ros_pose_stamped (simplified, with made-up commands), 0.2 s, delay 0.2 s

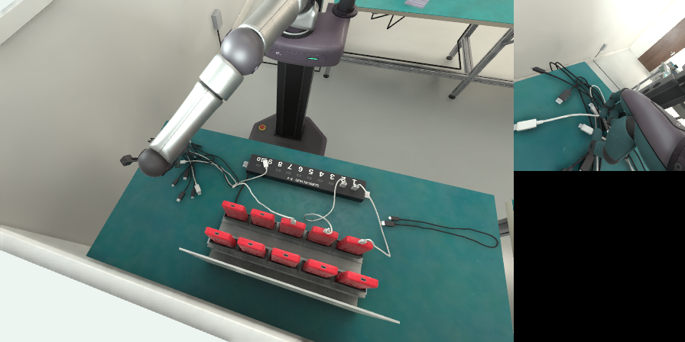R 546 -290 40, -8 -4 -100, -95 -31 9, 11, tips 17 29 107, 17 65 108, 7 44 74, -10 40 66, -21 39 60. Base. Camera 865 135 754, -42 -18 -89, -29 96 -6
pose: {position: {x: 0.5464, y: -0.2905, z: 0.0401}, orientation: {x: 0.808, y: -0.588, z: -0.021, w: 0.040}}
gripper: {position: 0.0105}
thumb: {thumb_x: 0.0171, thumb_y: 0.0288, thumb_z: 0.1069}
index: {index_x: 0.0174, index_y: 0.0651, index_z: 0.1080}
middle: {middle_x: 0.0067, middle_y: 0.0436, middle_z: 0.0737}
ring: {ring_x: -0.0100, ring_y: 0.0399, ring_z: 0.0660}
little: {little_x: -0.0213, little_y: 0.0391, little_z: 0.0601}
base: {forward: 0.0000, left: 0.0000, turn_left: 0.000}

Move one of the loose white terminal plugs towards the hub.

pose: {position: {x: 0.5476, y: -0.2916, z: -0.0012}, orientation: {x: 0.815, y: -0.577, z: -0.016, w: 0.040}}
gripper: {position: 0.0116}
thumb: {thumb_x: 0.0171, thumb_y: 0.0278, thumb_z: 0.1069}
index: {index_x: 0.0168, index_y: 0.0657, index_z: 0.1079}
middle: {middle_x: 0.0067, middle_y: 0.0436, middle_z: 0.0738}
ring: {ring_x: -0.0100, ring_y: 0.0400, ring_z: 0.0657}
little: {little_x: -0.0210, little_y: 0.0391, little_z: 0.0604}
base: {forward: 0.0001, left: 0.0002, turn_left: 0.000}
